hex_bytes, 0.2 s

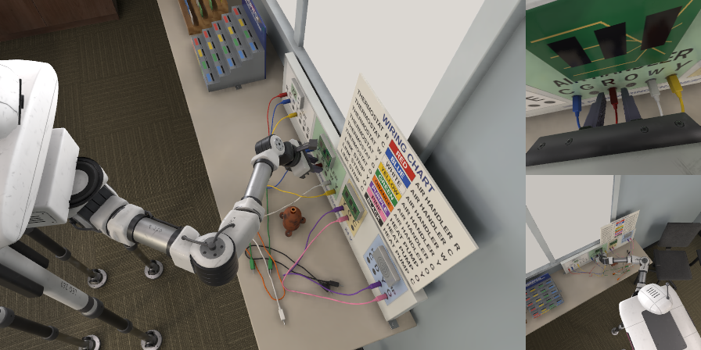R 169 976 640, 68 70 22, 31 0 -95, 28. Base. Camera 1850, 0 85 53, 100 0 0

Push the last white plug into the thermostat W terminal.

83680B7717F67FF80AB5D800800800
